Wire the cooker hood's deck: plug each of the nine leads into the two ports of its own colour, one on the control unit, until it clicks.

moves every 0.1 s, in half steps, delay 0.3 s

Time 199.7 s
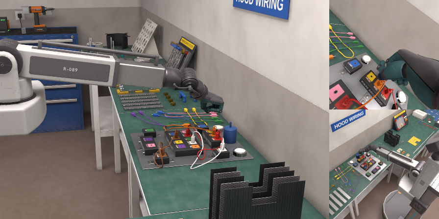C520 R548647639506598517585486551000t536565600i518532575m505529574r492526569l481528564e499597606

Rt485441515i497566530m501504508l501502504
Rt488448504i497553507m500504507r500504506l501502503
Rt488469499i496529496m500504505l501501502
Rt492486498r500502504l501501502
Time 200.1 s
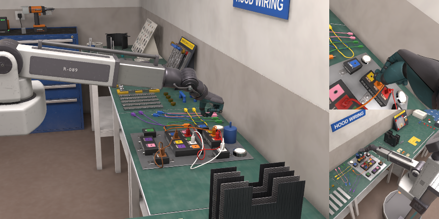C520 R548647639506598517585486551018t528520622i520575623m506532581r492528572l481529566e499597606

Rt495496499l501502503
Rt498499500
hold
hold
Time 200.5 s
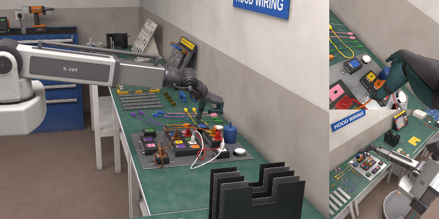C520 R548647639506598517585486551065t515490621i516604618m506536586r492531578l482531570e499597606

hold
R502488498t500503500i500498500
R502476498t500507500i500495501
R500458498t500509500i500493502
R500446500t500510500i500492503
R502440500t500511500
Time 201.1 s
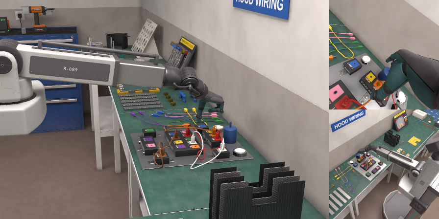C520 R548644639506598517585486551061t515493622i516601619m506536586r492531578l482532570e499595606

R502444498t500511500i500495501
R500464498t499511500i499494501
R500486498t499508500i499492501
Rt500506500i500493501
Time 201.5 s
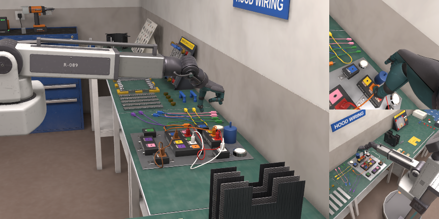C520 R548632639506598517585486551044t515506622i516593622m506536586r492531578l482532570e499585606

Rt500504500i500492501
Rt500504500i500491500
Rt500504500i500489500 B500502500
Rt500505500i500489500 B499508500
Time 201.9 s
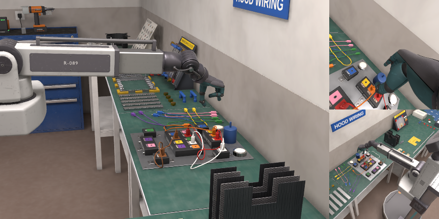C520 R548630639506598517585486551030t515515622i515584623m506536586r492531578l482532570e499583606

Rt501505500i500495500 B499518500
Rt501506500i500496500 B498528500
Rt500506500i500497500 B497537501
Rt500502499i500490499r500500499l500501500 B497544501
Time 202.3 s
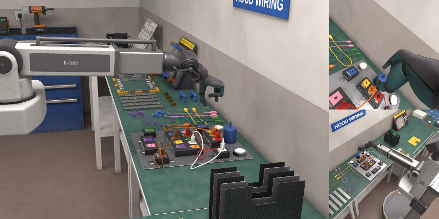C520 R547630642506598517585486551019t515520622i515572623m506536586r492531578l482532570e498583610

Rt500499500i500499500r499500500 B497550500
Rt500501500i500499500 B496556500
Ri500504500l500500501 B496559501
R500500502 B496560501
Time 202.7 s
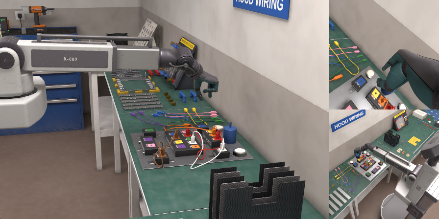C520 R543630657506598517585486552011t515525622i515565623m506536586r492531578l482532570e495583622

B496560500
B496558500
B496553500
B497548501
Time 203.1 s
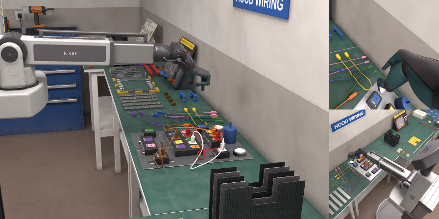C520 R536630686506598517584486552012t515526622i515569623m506536586r491531579l481532571e488583653

B497541501
B498533500
B498524500
B499514500
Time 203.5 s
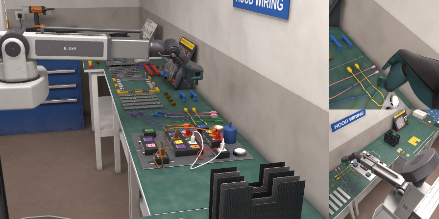C520 R531630707506598517584486552012t515526622i515569623m506536586r491531579l481532571e483583673

hold
hold
hold
hold
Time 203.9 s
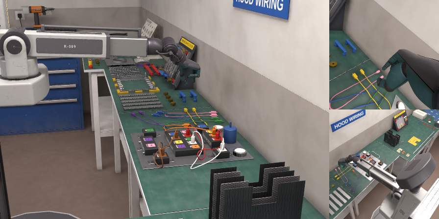C520 R530630713506598517584486552012t515526622i515569623m506536586r491531579l481532571e481583680

R488496500504492506500
R476494497510484512500
R460514494517476519500
R448540494521468527500
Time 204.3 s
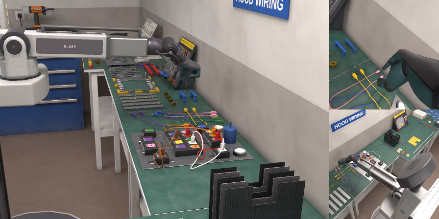C520 R529630713504598518583487553012t515526622i515569623m506536586r491531579l481532571e481583679

R440558496523462531500
R436568499521462533500
R436574501519462535500
R440576502515464535500
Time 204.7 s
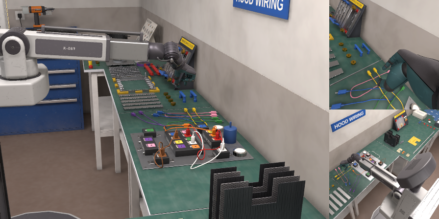C520 R519635713485595529574491567012t515526622i515569623m506536586r491531579l481532571e483586673

R454568504511468530500
R466560505509474524500
R476552507505482518500
R486544509502490512500
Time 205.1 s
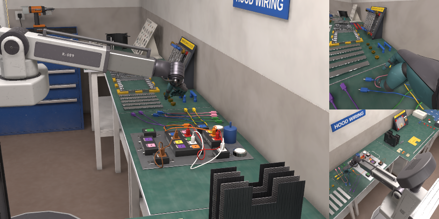C520 R504650713456584532555497583012t515526622i515569623m506536586r491531579l481532571e489603668

R494532508
R498524506
R500512504
hold
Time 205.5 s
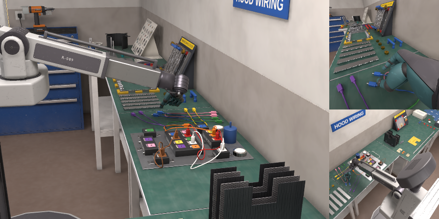C520 R499661715443577529546500589012t515526622i515569623m506536586r491531579l481532571e494617670

hold
hold
hold
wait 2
R495514520500486500500t500502500
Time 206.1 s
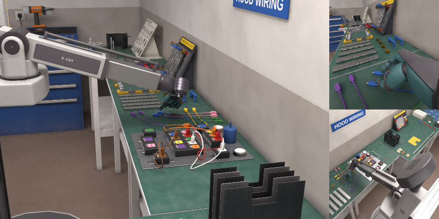C520 R499663716443577529546500589012t515526622i515569623m506536586r491531579l481532571e494618671

R490526538500476500500i500499500
R491530536500478500500
R495526524500486502500
R498522512
R500518504500498500500t500507498i500496499m500499499r500500498l501500499
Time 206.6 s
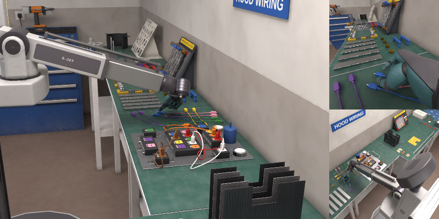C520 R497667721440577522534500594010t515528622i515568623m506536586r491531579l481532571e497622678

R500512502t499500500i500502500m500500501r500500499l501500500
R500510502i500500501m500500501
R500506500t500497501i500502501
Ri499499500
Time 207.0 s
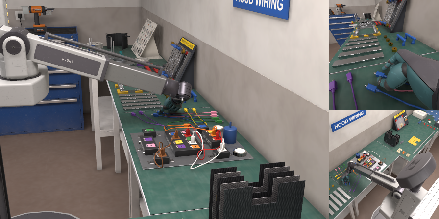C520 R497671723439577520531500595005t515531621i515566622m506536586r491531578l482532570e498626680

Rt500505499i501494499m500500498r500500498l501500499
Rt500510497i502488498m500498496r501499496l501499496
Rt500512497i502488498m500498496l502499496
R500500496t500512496i501489497m500498496r500499496l502499496
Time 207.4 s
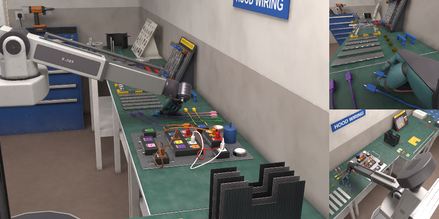C520 R497671723439577520531500595006t517531621i515567623m506536587r491531578l482532570e498626681

R500498494m500498496r500499496l502500496
R500498494t500510497i501490497m500498496r500499496l501499496
Rt500504499i501495499m500499496r500499496l501499496
Rt500503500i501497500m500499496r500499496l500500497
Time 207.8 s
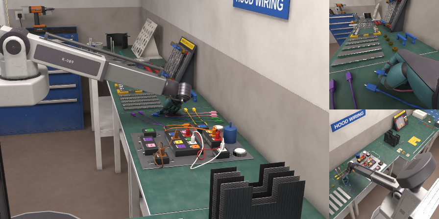C520 R497671723439577520531500595000t516537620i516561622m506534581r492530574l484531564e498626680

Rm500499496r500499496
Rm500499496r500499496l500501499
Rt500505499i500493498m500500497r500500497
hold
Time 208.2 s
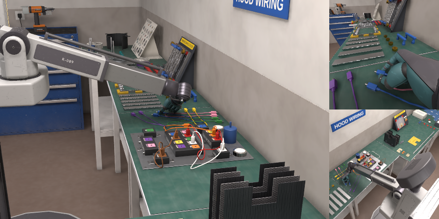C520 R497671723439577520531500595000t516537620i516562622m506532577r492529570l484530560e498626680

hold
hold
Rt500506499m500501499r500501498
R500498500t500508497i501491498
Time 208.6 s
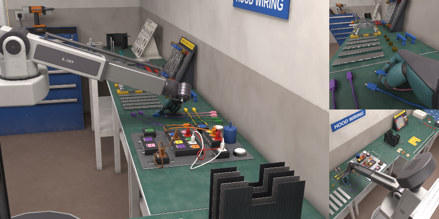C520 R497671723439577520531500595000t516537621i516561622m507532574r492528567l483531559e498626680

R500484498t501512496i502488497m500500498r500500497l501500500
R500464498t501511496m500500498r500500497l500500499
R502444496r500500497
R502428496m500500498r499500497
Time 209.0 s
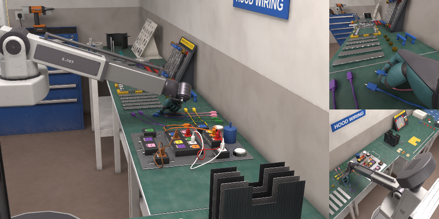C520 R496670723439577520531500595000t516538621i516561622m507533573r492529567l483531559e498625680

R502418492
R502410488500500498500
R501406484498500492500t502513495i502486496l501500500
R501406480495500486500t502516493i502483495
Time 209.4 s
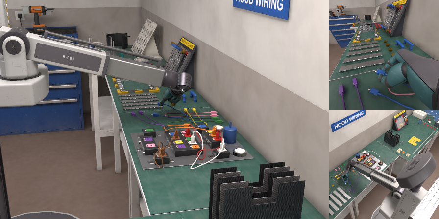C520 R497658722439577520531500595000t516538621i516561622m507533571r492529565l483531557e498616679

R501406474495498482500t503519492i503481494
R501408470493498480500t503521490i504478492
R503412464493498476500t503523488i504476491
R502416458493498474500t504524487i504474490
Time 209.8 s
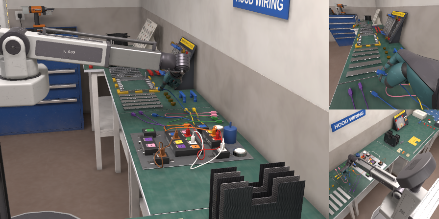C520 R497638718446582518531500595000t516538621i516561622m507533570r492529564l483531557e495597677

R504420450491498470500t504524488
R504426442489498466500
R503436434487498463500
R505444426486498461500
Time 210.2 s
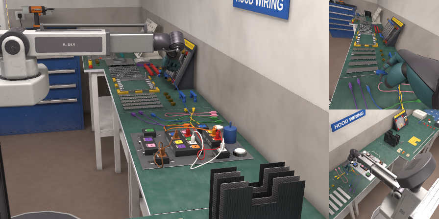C520 R498617709465593512530500595000t515539621i517561622m507533570r492529564l483531557e486572670

R507458420486496457500
R507474416486496455500
R507494414486498453500
R507508414486498453500
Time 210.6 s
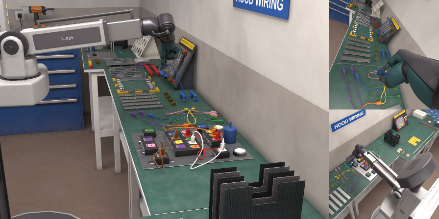C520 R500605693494600502528500596000t516539621i516561622m507533570r492529564l483531557e474558661

R505526416484496455500
R509540418486498455500
R521550425488498458500
R531558433489498462500
